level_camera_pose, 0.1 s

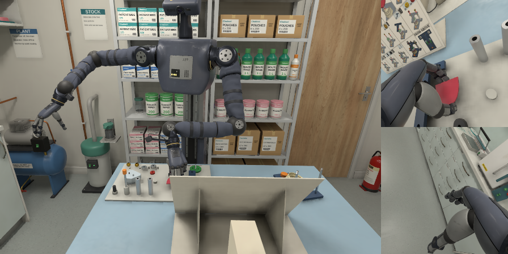R -676 430 1024, 0 100 0, -70 0 -71, 96, tips 15 -12 123, 21 106 124, 4 106 125, -13 107 122, -28 104 102. L -68 577 839, 0 100 0, -33 0 94, 50, tips 16 -11 124, 23 -73 126, 6 -78 125, -10 -40 60, -21 -40 55. Base. Camera 615, 0 37 93, 100 -1 0
R331608506500600500430500429096t500500500i500500500m500500500r500500500l500500500 L483644460500600500467500594050t500500500i500500500m500500500r500500500l500500500 B500500500

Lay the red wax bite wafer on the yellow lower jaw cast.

L483641460500600500467500594035t501487499i499507499m500507499r500499497l500500498
